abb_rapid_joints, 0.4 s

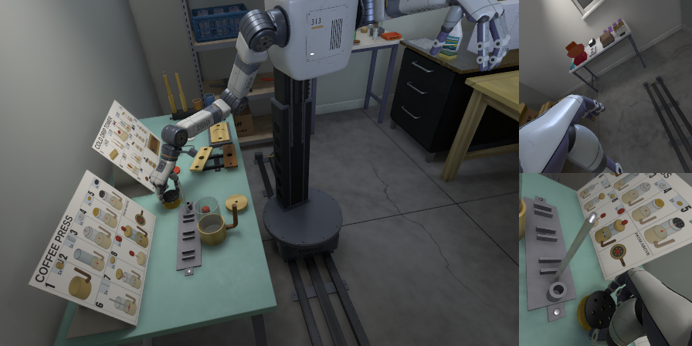R joints -31 7 67 101 32 -56 -1, 114 -650 44, 0 0 -100, 50 -87 0, 38, tips 15 10 124, 15 81 126, 6 45 63, -10 43 56, -22 42 51. L joints 105 12 -74 80 66 -97 63, 610 -13 544, 0 0 -100, -100 0 0, 96, tips 15 12 123, 21 -106 124, 4 -106 125, -13 -107 122, -28 -104 102. Torso joints 780. Base. Camera 1015 -647 776, -72 29 -63, 43 90 -8
T_ROB_R: MoveAbsJ [-31.5,6.8,66.6,101.3,31.7,-56.3,-0.7], vmax, fine, tool0;
T_ROB_R: g_MoveTo 37.9;
T_ROB_R: Set_thumb [14.9,10.1,124.2];
T_ROB_R: Set_index [15.3,81.4,125.6];
T_ROB_R: Set_middle [6.1,44.8,63.1];
T_ROB_R: Set_ring [-10.1,43.3,55.9];
T_ROB_R: Set_little [-22.0,41.7,51.1];
T_ROB_L: MoveAbsJ [104.5,12.2,-73.6,79.8,66.3,-96.5,63.0], vmax, fine, tool0;
T_ROB_L: g_MoveTo 96.0;
T_ROB_L: Set_thumb [15.1,12.0,123.1];
T_ROB_L: Set_index [21.1,-105.7,124.2];
T_ROB_L: Set_middle [4.0,-106.2,125.3];
T_ROB_L: Set_ring [-12.5,-106.9,121.6];
T_ROB_L: Set_little [-28.1,-104.4,102.2];
Set_torso [779.6];
Set_base [0.0,0.0,0.0];

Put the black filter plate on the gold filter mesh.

T_ROB_R: MoveAbsJ [-30.9,6.7,66.1,100.0,31.2,-55.1,-1.0], vmax, fine, tool0;
T_ROB_R: g_MoveTo 22.4;
T_ROB_R: Set_thumb [15.9,26.5,122.5];
T_ROB_R: Set_index [16.6,64.4,123.5];
T_ROB_R: Set_ring [-10.2,43.5,55.7];
T_ROB_R: Set_little [-21.6,41.7,51.2];
Set_base [-0.1,0.0,0.0];
